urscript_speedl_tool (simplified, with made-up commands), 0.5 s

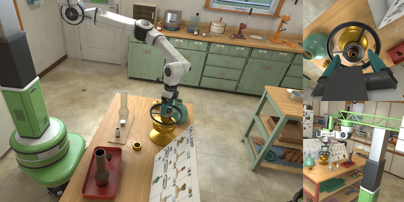R 141 624 861, 0 100 0, -45 0 -89, 86. Base. Camera 840, 5 56 83, 100 -9 0

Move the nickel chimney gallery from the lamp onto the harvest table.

speedl(in_tool([0.000, -0.001, 0.038, 0.00, 0.00, 0.00]), a=5)
rq_move(22)
set_base([0.000, 0.000, 0.000])
